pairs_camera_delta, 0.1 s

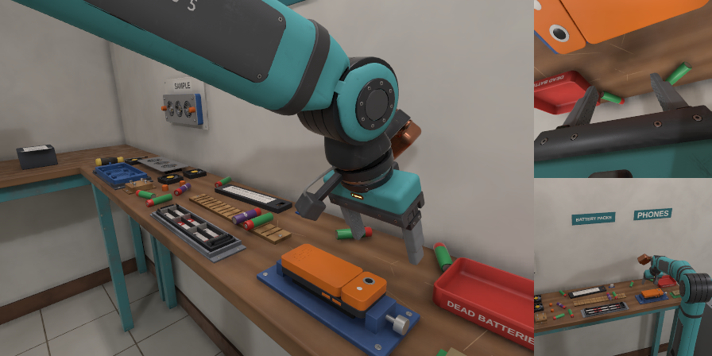R 168 90 431, 38 77 50, -60 -21 77, 80. Camera 271, -4 -96 -28

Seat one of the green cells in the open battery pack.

position x=+17 y=-4 z=+1 rotation rx=-0.7 ry=-5.0 rz=-4.2 grip=-40
